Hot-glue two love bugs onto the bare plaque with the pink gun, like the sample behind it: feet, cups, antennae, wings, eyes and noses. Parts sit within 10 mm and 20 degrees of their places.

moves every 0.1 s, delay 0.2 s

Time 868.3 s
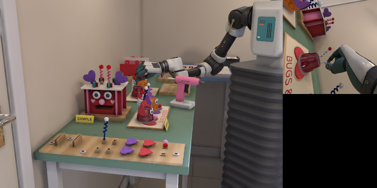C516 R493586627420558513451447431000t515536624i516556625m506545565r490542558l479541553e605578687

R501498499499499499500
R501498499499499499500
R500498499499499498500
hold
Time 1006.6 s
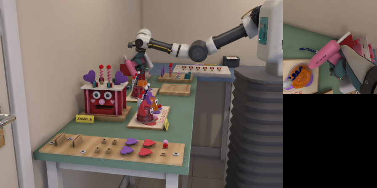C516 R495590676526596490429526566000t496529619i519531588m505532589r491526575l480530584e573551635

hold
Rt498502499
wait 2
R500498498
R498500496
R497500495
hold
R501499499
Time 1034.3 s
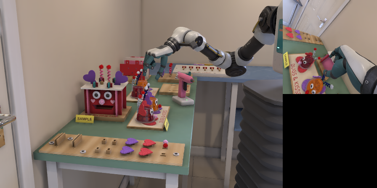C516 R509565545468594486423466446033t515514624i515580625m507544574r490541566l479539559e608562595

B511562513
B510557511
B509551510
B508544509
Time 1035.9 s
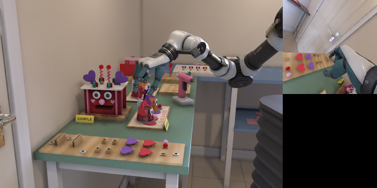C516 R502565492469594484426466442033t515514624i515580625m507544574r490541566l479539559e598562548

hold
R494509496498501494500
R487521492495501487500
R478536488492502478500
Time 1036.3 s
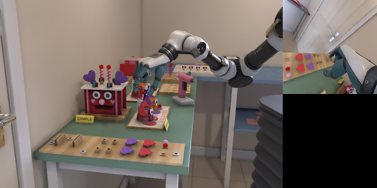C516 R502565492469594484426466442033t515514624i515580625m507544574r490541566l479539559e598562548

R474544485490502474500
R473547484490502472500
R476544484490501473500
R482533488493501479500
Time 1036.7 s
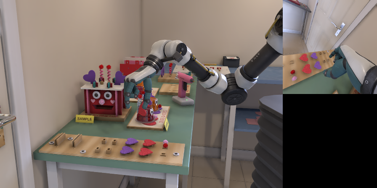C516 R495580488496597474417482447033t515514624i515580625m507544574r490541566l479539559e588574530

R488523492495501486500
R495511496498501493500
hold
hold
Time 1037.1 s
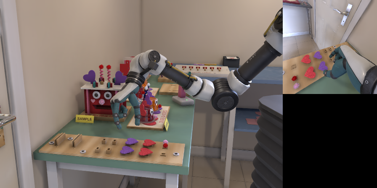C516 R489592483520592465414499448033t515514624i515580625m507544574r490541566l479539559e575575515

hold
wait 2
R501498500
R502498501
hold
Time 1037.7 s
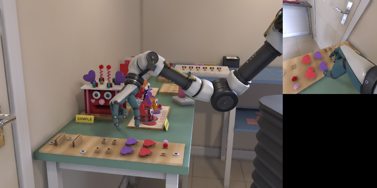C516 R489593483521591465414500449033t515514624i515580625m507544574r490541566l479539559e574575513

hold
hold
R502507495
R504516491
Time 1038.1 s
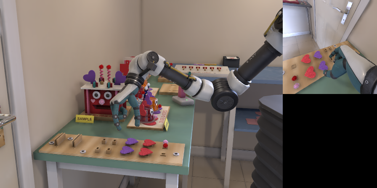C516 R489593483521591465414500449033t515514624i515580625m507544574r490541566l479539559e575575514

R506524488
R507524489
R506520491
R504513494
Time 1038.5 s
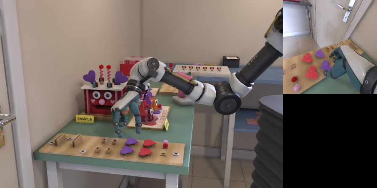C516 R490599480521591465414500449033t515514624i515580625m507544574r490541566l479539559e576577511

R502505497
hold
hold
hold
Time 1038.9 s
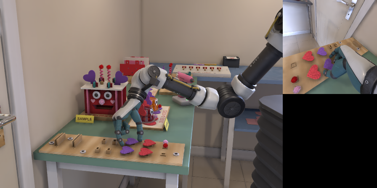C516 R492604479521591465414500449033t515514624i515580625m507544574r490541566l479539559e579580509

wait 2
Rt500506500i500495500
hold
Rt500505500i500495500
hold
Rt500504499i500496499m500500498r500500498l500500498
Ri500496499m500500497r500500497
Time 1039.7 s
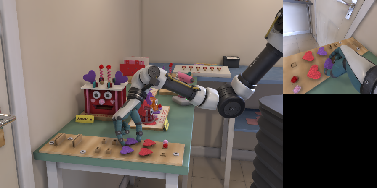C516 R492604479521591465414500449026t515519624i515575626m507544574r490541566l479539559e579580509

Rm500500497l500500497
Rm500500497r499500497
Rm500500497l500501498
Rr500501498
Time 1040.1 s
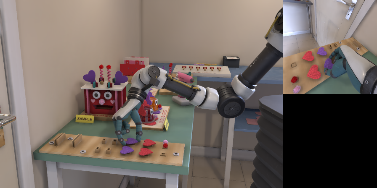C516 R492604479521591465414500449024t515520624i515574625m507544571r491540563l479540557e579580509

Ri500497500
R501497499
R501489499
R501480499
R501475499t501504500i501496500
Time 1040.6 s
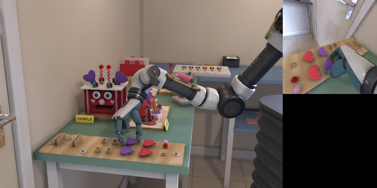C516 R492604479521591465414500449023t515520624i515573625m507544568r490541561l478540555e579580509

R502478499
R501485499
hold
hold
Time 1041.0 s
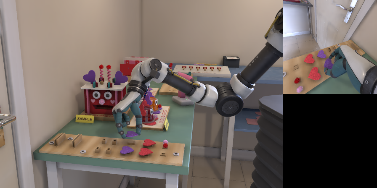C516 R492597479521591465414500449023t515521624i515573626m507544568r490541561l478540555e577578510

Rt499503500
Rt499502500i500497499m500500501r500500501
R504497507500501503500i500498500l501499501
R509496520501501507500i500499500m500500502r500499502
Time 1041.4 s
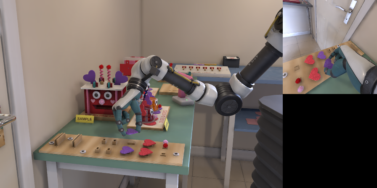C516 R492596479521591465414500449022t515521624i515573626m507544568r490541561l478540555e577578510

R512489535502503511500t501501500m500500502l501499502
R511477544503506513500r500500502
R502464545502512511500m500500502
R490454542501518507500t500501500i500499500l500500501
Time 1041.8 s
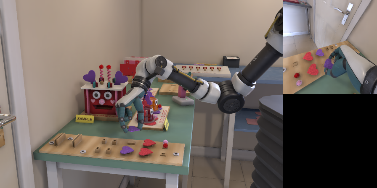C516 R493595485513593466414494450023t514521624i515573626m507544570r490540563l479539556e583577519

R480450539499523503500
R474449538498527500500
R472450540496529499500r500500501
R473452542494530498500
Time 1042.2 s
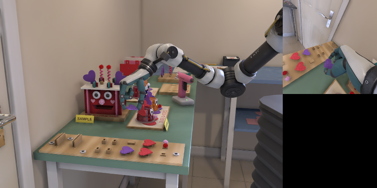C516 R490580502496594467406485469023t515520624i515573626m507544572r490541564l479539558e588567538

R476454546492531498500
R480456549491533498500
R484459553490534497500
R488462556489534497500
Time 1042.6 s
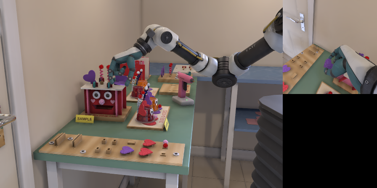C516 R479562518485592463401487508023t515520625i515573626m507544572r491541565l479539558e582559543

R493468560488534496500
R498475563487534495500
R505484565487533494500
R512493567488531493500
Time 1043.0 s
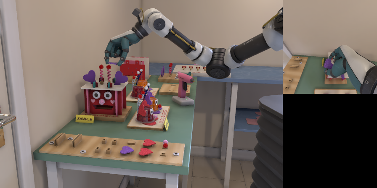C516 R473547542471587459417498555023t515520625i515573626m507544572r491541565l479539558e577548547

R518503565490527492500
R523511563492523490500
R528517560493520490500
R531521556494517490500
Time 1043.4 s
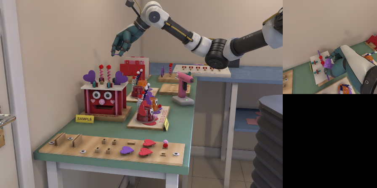C516 R476545565463583459441513580023t515520625i515573626m507544572r491541565l479539558e579542552

R534524554496514490500
R535527551498511490500
R535529550500510491500
R535530549502509492500
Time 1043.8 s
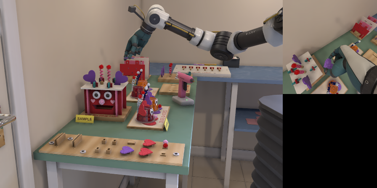C516 R486553587465585460464527589023t515520625i515573626m507544572r491541565l479539558e586535559

R532532550505510494500
R527534550509511496500
R518538546513513500500
R506540540517515503500
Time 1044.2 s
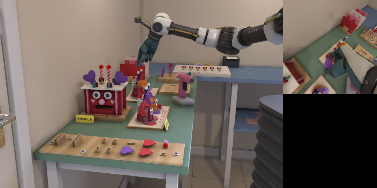C516 R500567610469589467480528594023t515520625i515573626m507544572r491541565l479539558e592532562

R496537528518514505500
R488529513516511505500
R487517501512507504500
R491507497507503503500
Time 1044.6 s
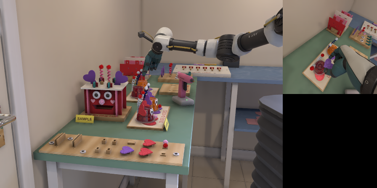C516 R502581626462592491497508600023t515520625i515573626m507544572r491541565l479539558e588543556

hold
hold
hold
hold
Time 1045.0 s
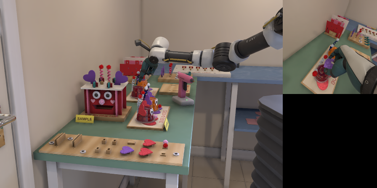C516 R498585626459591501501500600023t515520625i515573626m507544572r491541565l479539558e585547554

hold
R502497496
hold
hold
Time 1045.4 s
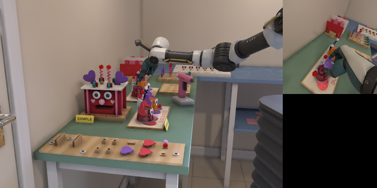C516 R498585626459591500501500600023t515520625i515573626m507544572r491541565l479539558e585547554

hold
R500504499
R499511499
R499514499
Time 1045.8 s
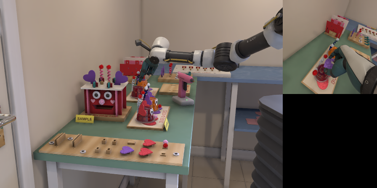C516 R499585626459591501501500600023t515520625i515573626m507544572r491541565l479539558e586547554

R499511499
R500507499
R501504499
R502501499
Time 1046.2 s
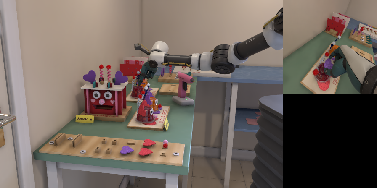C516 R498590626459591500501500600023t515520625i515573626m507544572r491541565l479539558e584548552

hold
hold
hold
Rt499501500
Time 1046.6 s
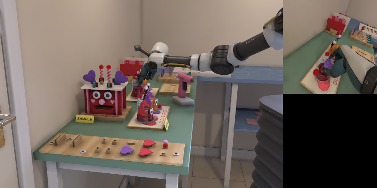C516 R498591626459591500501500600024t516520625i515573626m507544572r491541565l479539558e583549551

Ri500499500
Rt500499500i500501500
Rt500496500i500504500
Rt500494500i500506500
Rt499492500i500505500m500500501r500500501l500500501
hold
Rt498494500m500500502
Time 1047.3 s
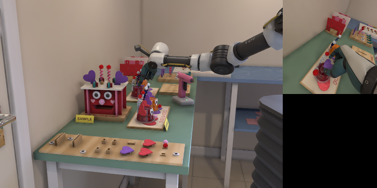C516 R498591626459591500501500600029t517517624i515578626m507544572r491541565l479539558e583549551

hold
Rt498496500r500499501
hold
Rt498498500
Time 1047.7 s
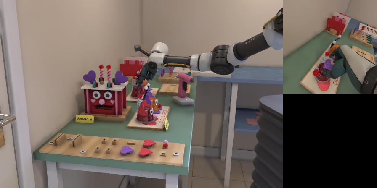C516 R498591626459591500501500600035t516512624i515580626m507544574r491540566l479539559e583549551

hold
Rt497499500
R503494498
R505486498t497500500
R509474500t499501500
R513463500t501502500
R515463500499499500500t502502500
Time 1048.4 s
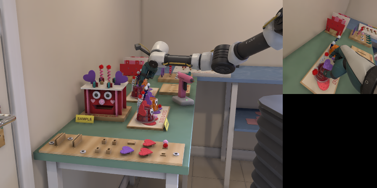C516 R498589626459591500501500600035t513512624i515580626m507544574r491540566l479539559e584548552

R513470500497497501500
R509480503493492502500t501501500
R505483507489486505500
R501479503486481508500
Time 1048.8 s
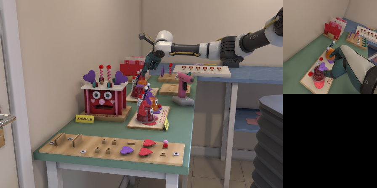C516 R503577627459591498499502600033t515513624i515580626m507544574r491540566l479539559e593540560

R495471490484478511500
R489467471484476511500
R485467454484476509500
R485472441486475505500
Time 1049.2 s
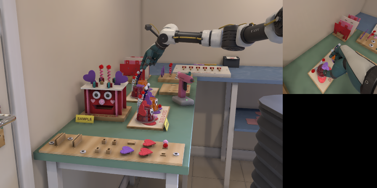C516 R500567624453582467469520593033t515514624i515580626m507544574r491540566l479539559e596526565

R487477436487475503500
R490482433489474502500
R494484432490474501500
R497487432492474501500
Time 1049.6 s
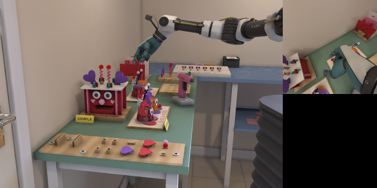C516 R495558601464572440440532574033t515514624i515580626m507544574r491540566l479539559e596521566

R500491434493475502500
R501495443494479502500
R503498457495485501500
R503499473496491501500
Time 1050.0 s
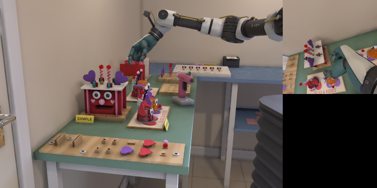C516 R495555577485565426420536548033t515514624i515580626m507544574r491540566l479539559e596520566

R503500486
R502499494499498500500
hold
hold
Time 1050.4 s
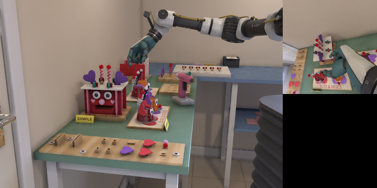C516 R495555570490562422416537540033t515514624i515580626m507544574r491540566l479539559e596520566

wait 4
R502499499
hold
hold
hold
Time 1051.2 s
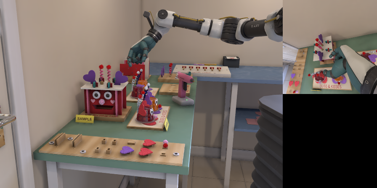C516 R495555570491562422416537540033t515514624i515580626m507544574r491540566l479539559e596522566

B500499499
R502498498 B500495497
B500489494
B500483491
B500478488
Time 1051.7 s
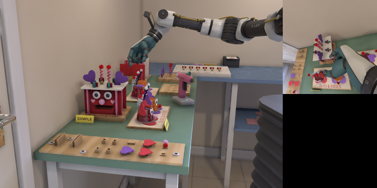C516 R496554572491562422416537540033t515514624i515580626m507544574r491540566l479539559e596522566

B500472484
B500467482
B500463479
B499460477
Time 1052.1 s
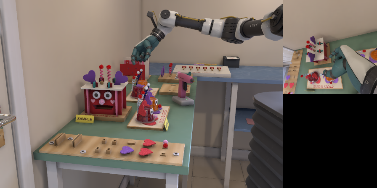C516 R499555587488562423418537543033t515514624i515580626m507544574r491540566l479539559e599522576

B499457475
B499453474
B500452473
B499449472
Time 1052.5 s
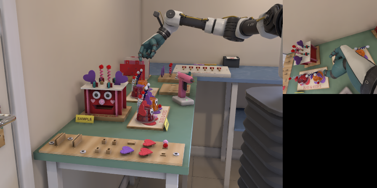C516 R507555612482562424421537549033t515514624i515580626m507544574r491540566l479539559e605522594

B499450471
B499449471
B499451472
B499452473
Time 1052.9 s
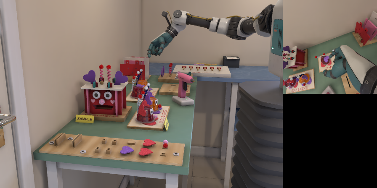C516 R518555642476562425425537555033t515514624i515580626m507544574r491540566l479539559e615521615

B499454474
B500456475
B500461478
B500465480
